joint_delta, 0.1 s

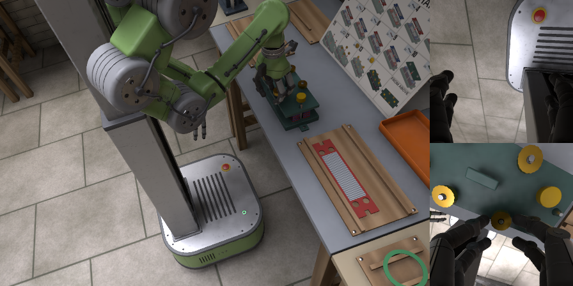R joints -23 -61 80 91 125 141 -147, 300 -104 888, 0 0 -100, 42 -91 0, 31, tips 19 -23 147, 18 23 147, -18 23 147, -18 -23 147. L joints -17 -41 17 70 17 -73 129, 66 215 525, -24 12 -96, -2 -99 -12, 126, tips 18 74 147, 18 -74 147, -18 -74 147, -18 74 147. Torso joints 714. Base. Camera 21 -769 1601, 7 62 -78, 94 -30 -15

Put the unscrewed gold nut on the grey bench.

R501502498500501498500499t500501500i500498500m500499500r500501500 B500500500
